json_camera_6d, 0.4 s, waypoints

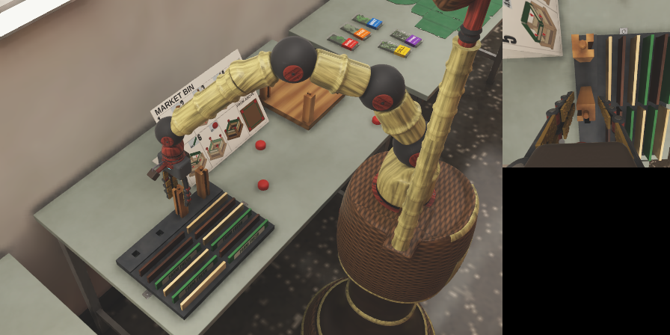R -221 86 1761, 0 67 75, 77 48 -43, 50. Base. Camera 2306, 0 -67 -75
{"arm": {"position": [-0.221, 0.086, 1.761], "rotation": [0.640, -0.574, 0.511, 0.768, 0.476, -0.428], "gripper": 0.050}, "base": [0.000, 0.000, 0.000]}

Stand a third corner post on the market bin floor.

{"arm": {"position": [-0.221, 0.086, 1.761], "rotation": [0.640, -0.571, 0.513, 0.768, 0.479, -0.424], "gripper": 0.018}, "base": [0.000, 0.000, 0.000]}
